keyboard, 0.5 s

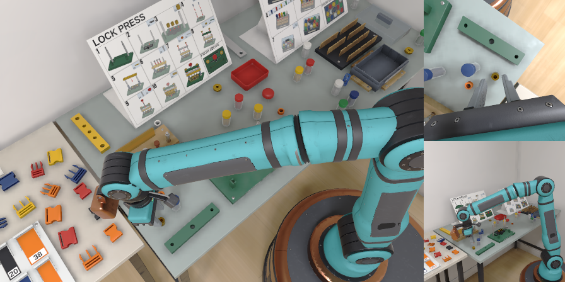R -140 893 339, 21 98 -1, -6 0 -100, 33. Camera 949, 0 84 54, 100 0 0

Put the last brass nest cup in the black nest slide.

> d1 f27 s1
